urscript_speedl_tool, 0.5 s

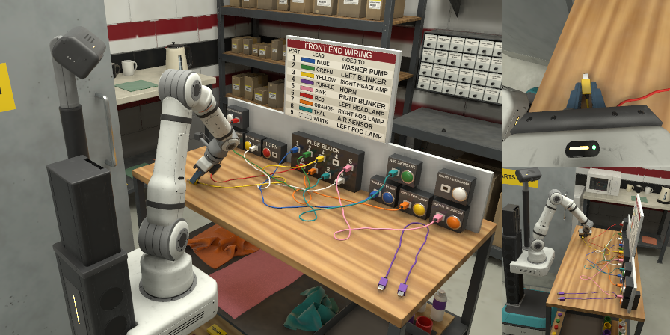R -206 726 1513, -55 80 24, 40 0 91, 17. Base. Camera 748, 0 41 91, 100 0 0

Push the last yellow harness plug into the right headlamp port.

speedl(in_tool([0.038, -0.029, -0.134, -0.09, 0.01, 0.13]), a=5)
rq_move(255)
set_base([0.000, 0.000, 0.000])
